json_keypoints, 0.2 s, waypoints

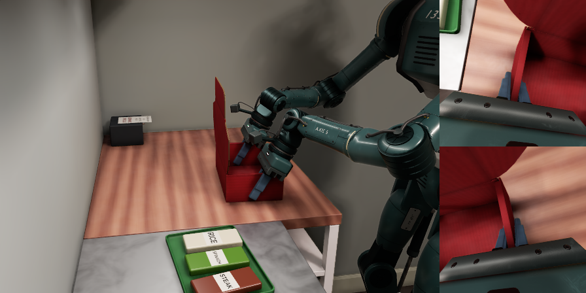R 549 -146 23, 49 2 -87, 6 -100 1, 10. L 526 83 23, 50 4 -87, 8 -100 -1, 9. Base. Camera 655 1067 508, -4 -94 -34, -100 4 0
{"right": {"points": [490.6, -148.4, 128.1, 548.3, -131.2, 23.2, 549.9, -160.9, 23.5]}, "left": {"points": [466.4, 77.7, 127.1, 527.4, 68.5, 23.1, 525.0, 97.8, 23.3]}, "base": [0.0, 0.0, 0.000]}

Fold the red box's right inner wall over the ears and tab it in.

{"right": {"points": [497.4, -140.4, 125.8, 555.5, -125.0, 20.9, 556.9, -154.2, 21.5]}, "left": {"points": [472.8, 81.8, 125.0, 535.5, 73.3, 22.0, 533.1, 102.1, 22.2]}, "base": [0.1, -0.2, 0.000]}
